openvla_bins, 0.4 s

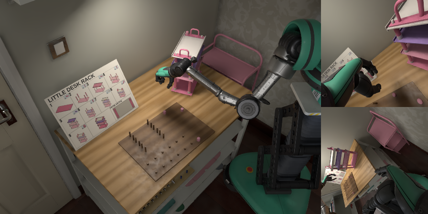R 783 -253 1437, -86 46 -23, -25 2 97, 96, tips 15 -12 123, 21 106 124, 4 106 125, -13 107 122, -28 104 102. L 24 -119 1401, -8 66 75, 69 58 -44, 32, tips 15 -24 124, 23 -70 125, 7 -70 125, -10 -40 66, -21 -39 59. Base. Camera 1152, -1 -68 -74

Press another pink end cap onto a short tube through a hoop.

128 128 128 128 128 128 255 128 128 128 128 128 128 128 128 128 128 128 128 128 128 128 127 191 165 132 112 102 84 128 128 128 128 128 128 128 128 128 128 128 128 128 128 128 128 128 128
